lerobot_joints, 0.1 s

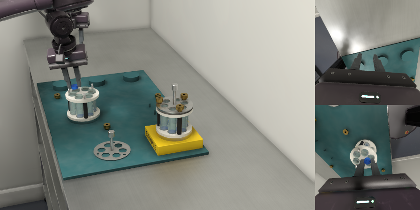R joints 108 26 -109 124 -63 -4 110, 380 -17 135, 16 17 -97, -97 23 -12, 19. L joints 123 61 -134 108 -72 10 22, 448 335 130, 0 0 -100, 94 -34 0, 35. Torso joints 822. Base. Camera 173 -1420 748, 29 85 -44, 95 -32 0
{"right_j1.pos": 107.6, "right_j2.pos": 26.0, "right_j3.pos": -109.5, "right_j4.pos": 124.3, "right_j5.pos": -62.8, "right_j6.pos": -3.8, "right_j7.pos": 109.6, "right_grip.pos": 17, "left_j1.pos": 123.4, "left_j2.pos": 60.9, "left_j3.pos": -134.0, "left_j4.pos": 107.7, "left_j5.pos": -71.8, "left_j6.pos": 10.5, "left_j7.pos": 22.3, "left_grip.pos": 32, "t1.pos": 821.9, "forward.pos": 0.0, "left.pos": 0.0, "turn_left.pos": 0.0}

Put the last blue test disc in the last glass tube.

{"right_j1.pos": 106.3, "right_j2.pos": 24.3, "right_j3.pos": -110.0, "right_j4.pos": 123.9, "right_j5.pos": -61.8, "right_j6.pos": -5.6, "right_j7.pos": 107.7, "right_grip.pos": 10, "left_j1.pos": 123.4, "left_j2.pos": 60.9, "left_j3.pos": -133.9, "left_j4.pos": 107.8, "left_j5.pos": -71.8, "left_j6.pos": 10.5, "left_j7.pos": 22.4, "left_grip.pos": 32, "t1.pos": 821.9, "forward.pos": 0.0, "left.pos": 0.1, "turn_left.pos": 0.0}
